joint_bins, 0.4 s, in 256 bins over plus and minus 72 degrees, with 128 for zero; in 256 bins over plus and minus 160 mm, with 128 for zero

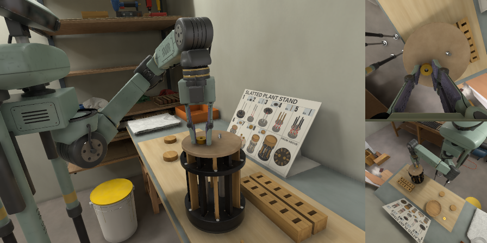R joints -39 119 62 111 52 101 -150, 549 -177 1067, 1 0 -100, 92 -40 0, 26. Torso joints 612. Base. Camera 382 -646 1272, 24 92 -31, 96 -28 -9

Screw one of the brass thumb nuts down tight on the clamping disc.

130 126 127 128 129 130 136 0 128 128 128 128
